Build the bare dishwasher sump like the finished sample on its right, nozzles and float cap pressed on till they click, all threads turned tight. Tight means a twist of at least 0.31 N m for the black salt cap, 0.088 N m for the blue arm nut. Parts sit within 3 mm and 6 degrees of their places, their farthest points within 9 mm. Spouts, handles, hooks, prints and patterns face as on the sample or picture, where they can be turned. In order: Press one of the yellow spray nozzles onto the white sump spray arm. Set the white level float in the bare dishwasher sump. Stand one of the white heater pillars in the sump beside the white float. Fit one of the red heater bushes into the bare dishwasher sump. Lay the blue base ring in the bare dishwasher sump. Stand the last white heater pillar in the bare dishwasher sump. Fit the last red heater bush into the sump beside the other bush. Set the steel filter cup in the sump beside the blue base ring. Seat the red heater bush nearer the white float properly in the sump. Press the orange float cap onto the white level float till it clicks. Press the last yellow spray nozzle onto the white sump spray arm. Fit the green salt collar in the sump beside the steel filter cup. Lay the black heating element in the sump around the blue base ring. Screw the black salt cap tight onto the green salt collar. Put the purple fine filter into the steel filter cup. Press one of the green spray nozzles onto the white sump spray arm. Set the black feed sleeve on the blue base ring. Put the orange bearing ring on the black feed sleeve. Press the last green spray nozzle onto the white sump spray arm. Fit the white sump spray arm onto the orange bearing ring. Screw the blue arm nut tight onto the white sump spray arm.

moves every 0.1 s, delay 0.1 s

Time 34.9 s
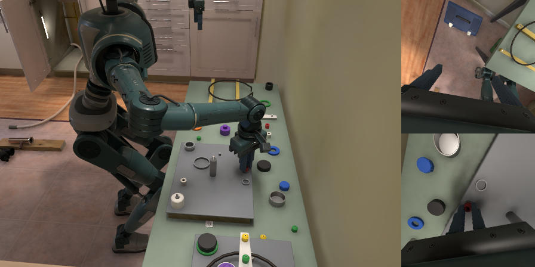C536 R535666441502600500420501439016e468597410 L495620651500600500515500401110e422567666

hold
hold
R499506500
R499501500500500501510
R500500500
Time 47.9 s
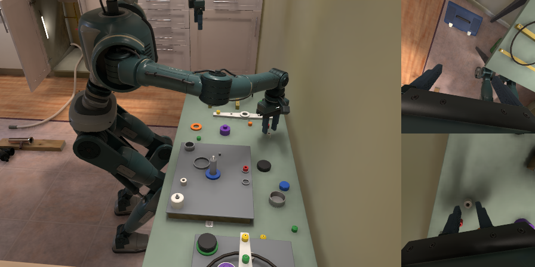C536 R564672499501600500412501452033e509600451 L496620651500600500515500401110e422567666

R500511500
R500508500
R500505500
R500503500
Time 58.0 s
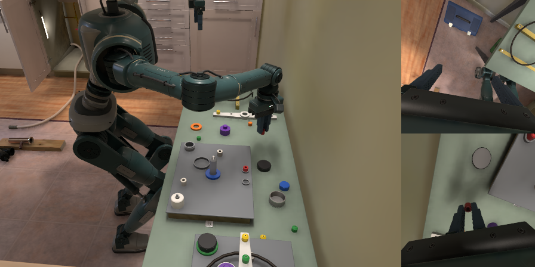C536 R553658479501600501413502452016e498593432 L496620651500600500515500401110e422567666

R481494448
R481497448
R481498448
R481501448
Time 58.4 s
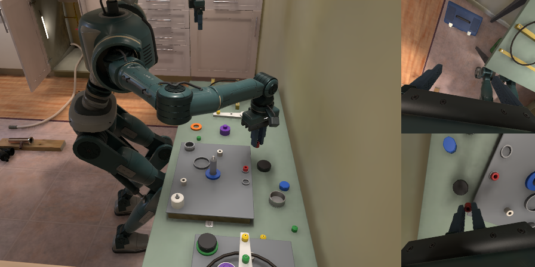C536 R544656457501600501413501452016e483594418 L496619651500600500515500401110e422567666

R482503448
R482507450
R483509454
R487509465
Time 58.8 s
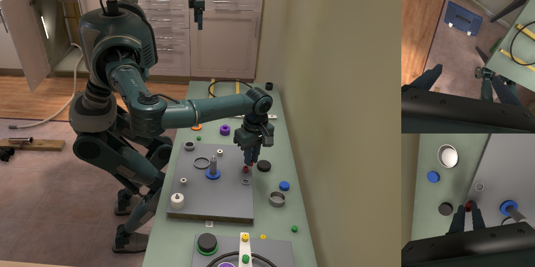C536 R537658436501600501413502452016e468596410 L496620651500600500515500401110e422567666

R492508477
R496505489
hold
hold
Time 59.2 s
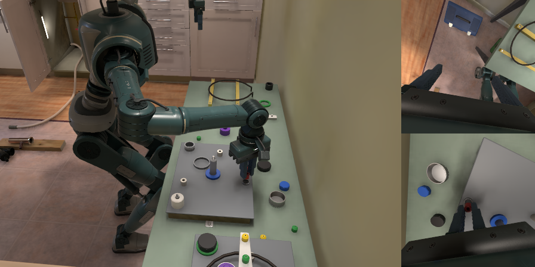C536 R533661428501600501413501452016e462597407 L496620651500600500515500401110e422567666

hold
R500504500
R500509500
R500511500
R500509501
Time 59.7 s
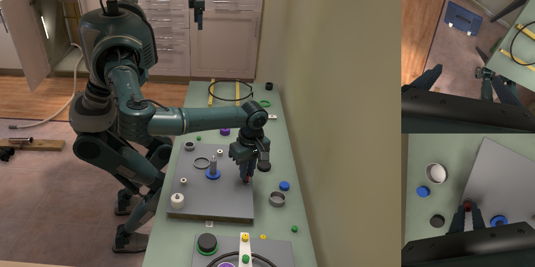C536 R533663428501600500412501452016e462598407 L496620651500600500515500401110e422567666

R500507500
R500507500
hold
hold
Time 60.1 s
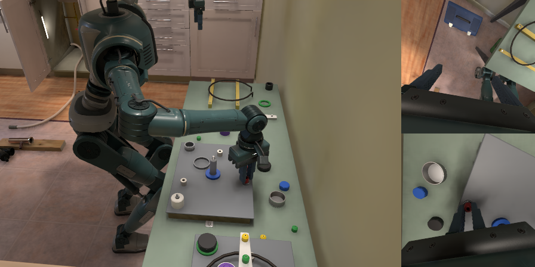C536 R533665428501600500412501452016e462598408 L495619651500600500515500401110e422567666

hold
R500508500
R500511500
R500513500
R500516500
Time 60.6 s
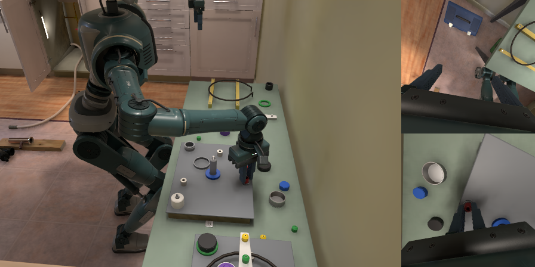C536 R533665428502600500412502452016e462598408 L495620651500600500515500401110e422567666

hold
hold
R499512500
hold
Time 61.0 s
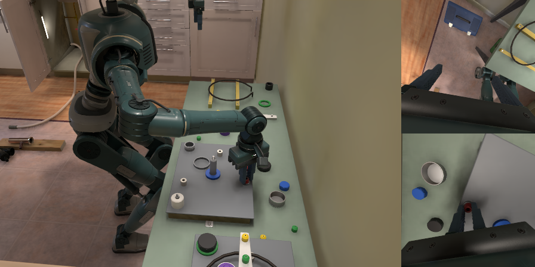C536 R533666428502600500412502452016e463598408 L495620651500600500515499401110e422567666

R499511500
R500506500
R500501500500500501510
R500500500
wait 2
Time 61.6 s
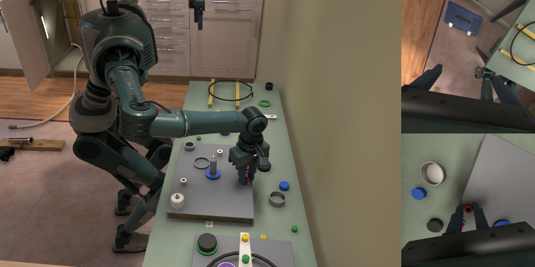C536 R534667428501600500412501452026e463598408 L496620651500600500515500401110e422567666

hold
hold
R501493500
R503487499e501496500
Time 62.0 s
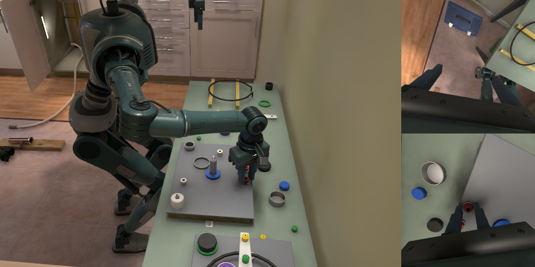C536 R533666428501600500412501452026e463598408 L496619651500600500515500401110e422567666

R512484495e507494503
R521487490501499500536e516495507
R531497485e525497511
R537507483500500500500e532499515
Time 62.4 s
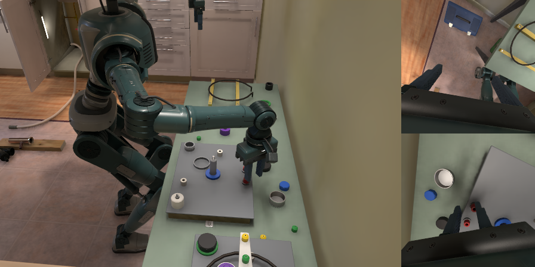C536 R540660425501600501413501451036e466596409 L496619651500600500515500401110e422566666

R537516483e534501518
R532520485
R523517489
R514512493
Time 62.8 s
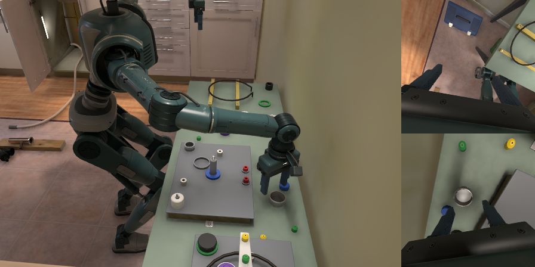C536 R554667418501600501413501451062e479597415 L496620651500600500515500401110e422567666

R506506497
hold
hold
hold
R501506499
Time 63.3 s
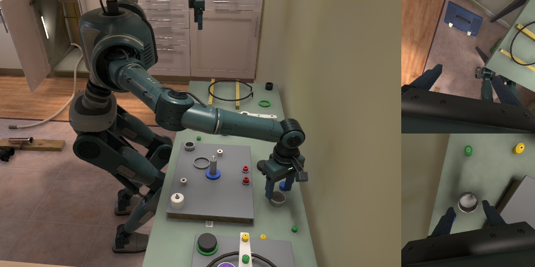C536 R556669417501600501413501451062e483598418 L496619651500600500515500401110e422567666

R501511498
R500514499
R500512500
R500508500
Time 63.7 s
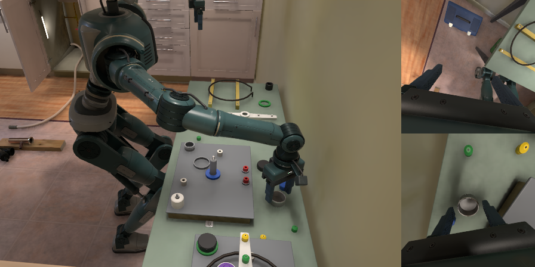C536 R556672417501600501413501451062e484599419 L496619651500600500515500401110e422567666

R500505500
R500503500
hold
hold
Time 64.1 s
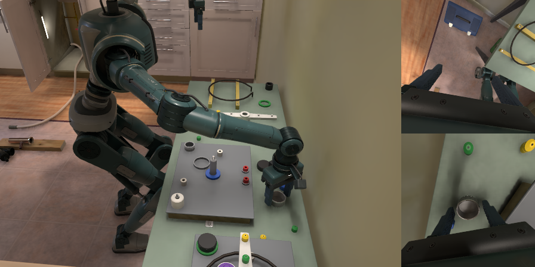C536 R556675417501600501413501451062e484600419 L496619651500600500515500401110e422567666

R500500500500500500479
hold
hold
hold
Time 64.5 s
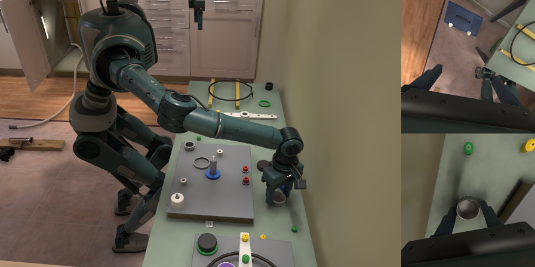C536 R557675417501600501413501451050e484600419 L496620651500600500515500401110e422567666

hold
hold
R500500500500500500494
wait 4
R498492501
R494482503
R485470508
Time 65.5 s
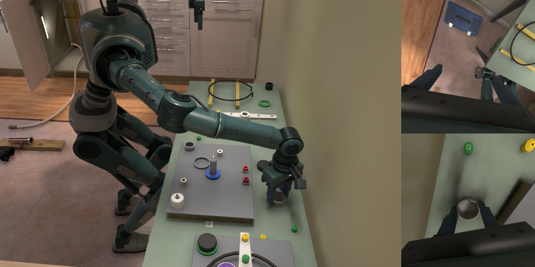C536 R556674417501600501413501451047e484600419 L496620651500600500515500401110e422567666

R476463514
R469461518
R464462521
R460466523
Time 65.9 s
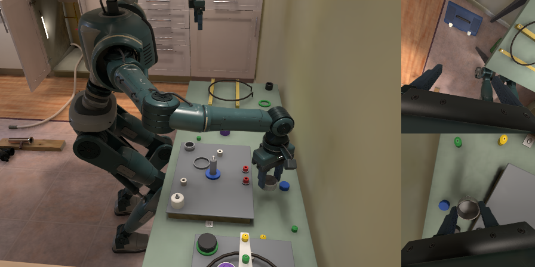C536 R547660422502600500413502451047e473596412 L496620651500600500515500401110e422567666

R458469524
R457472524
R455476525
R453481527
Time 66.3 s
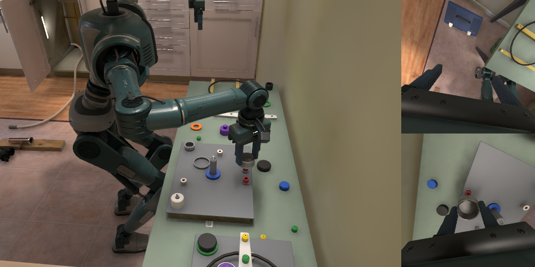C536 R530647432502600500413502451047e459596407 L496620651500600500515500401110e422567666

R452488528
R452500528
R455514526
R465530520
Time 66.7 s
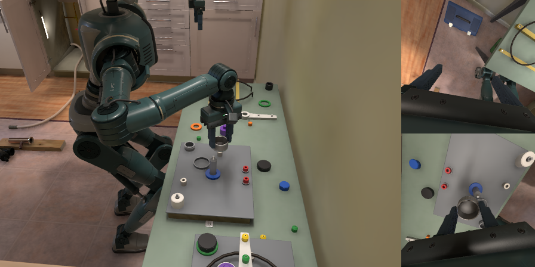C536 R511642443502600500413502451047e447598404 L496620651500600500515500401110e422567666

R476540513e484506500
R487537507
R495526503
R498513501
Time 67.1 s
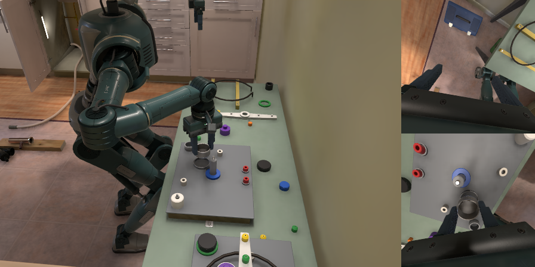C536 R500656450501600500413501451047e440600404 L496620651500600500515500401110e422567666

hold
R500500500
hold
hold
R500505499
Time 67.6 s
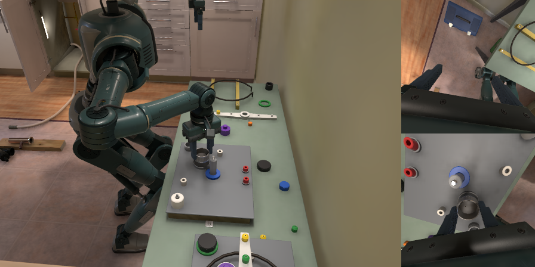C536 R500659450501600501413501451047e440600404 L496619651500600500515500401110e422567666

R500510499
R500511499
R500510500
R500509500
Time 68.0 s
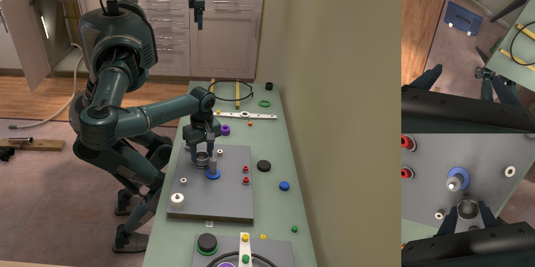C536 R500663449501600501413501451047e440600404 L496620651500600500515500401110e422567666

R500509500
R500507499
hold
hold
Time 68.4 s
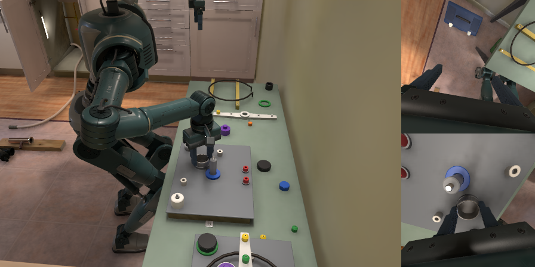C536 R500666450501600501413502451046e441600404 L496620651500600500515500401110e422567666

R500501499499500500511
hold
R500501500
hold
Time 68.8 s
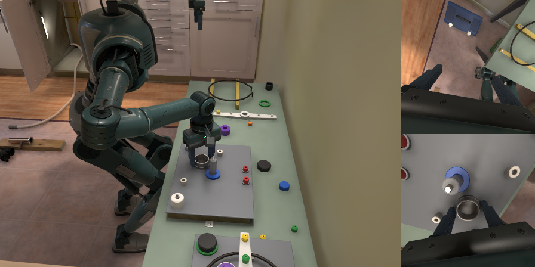C536 R500666449501600500413501451057e441600404 L496620651500600500515500401110e422567666

hold
hold
R500491500
R502481499
R507468496
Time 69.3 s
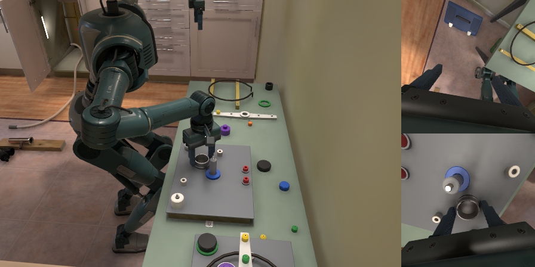C536 R500665450501600500413501451057e441600404 L496620651500600500515500401110e422567666

R514459492500500500460
R522458487500500500460
R529464482500500500460
R536479478500500501460
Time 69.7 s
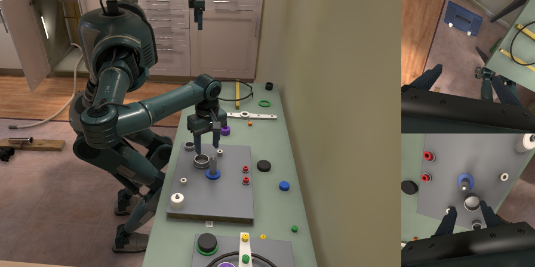C536 R505650446502600500413501451048e443599404 L496620651500600500515500401110e422567666

R541495475500500500461
R541513474500500500500
R539525475
R534533478
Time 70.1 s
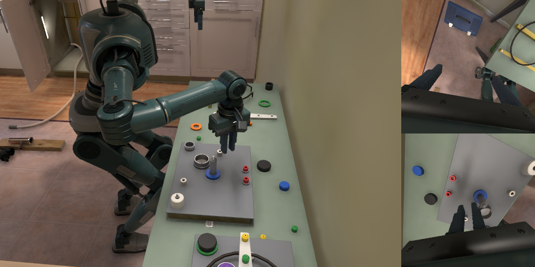C536 R521646436501600501413501451012e453597405 L496620651500600500515500401110e422567666

R528535482e520497505
R518530488e514498504
R510522493e508499502
R503513497e503501501
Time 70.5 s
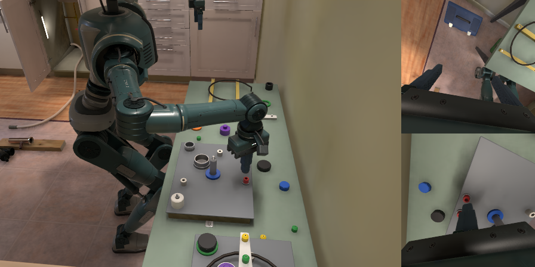C536 R533658429500600501413501451000e461596407 L496619651500600500515500401110e422566666

hold
hold
R500500500
hold
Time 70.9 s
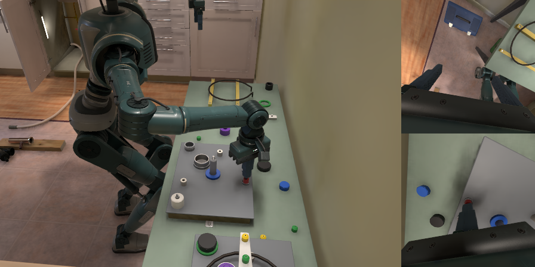C536 R533661428501600501413501451000e462597407 L496620651500600500515500401110e422566666

R500504500
R500509500
R500513500
R499514500
R499515500
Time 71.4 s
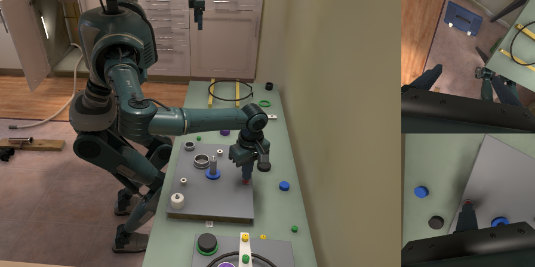C536 R533664428501600501413501451000e462597408 L496620651500600500515500401110e422566666

R499519500
R498520500
hold
hold
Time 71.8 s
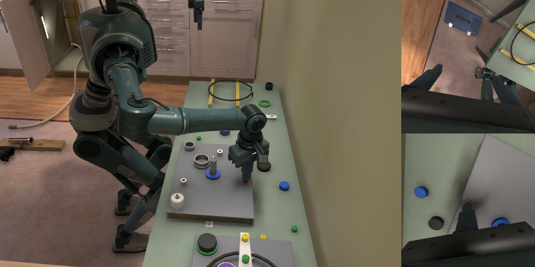C536 R533665428502600500413502451000e462597408 L495620652500600499515499401110e422566666

hold
R499506500
R500496500
R500494500
R500494500
